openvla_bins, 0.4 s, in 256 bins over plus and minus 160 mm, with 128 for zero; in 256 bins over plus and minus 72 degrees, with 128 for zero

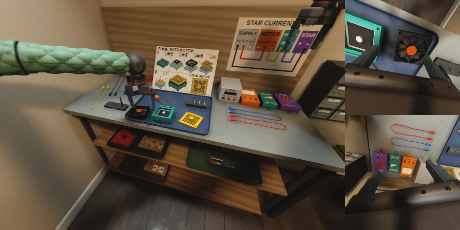R 514 -275 527, 0 78 62, -99 7 -8, 110. L -157 -55 696, 1 78 62, -99 -10 14, 110. Camera 1260, 0 -78 -62

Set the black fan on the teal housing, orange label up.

129 128 129 128 128 128 255 111 125 130 128 126 127 254
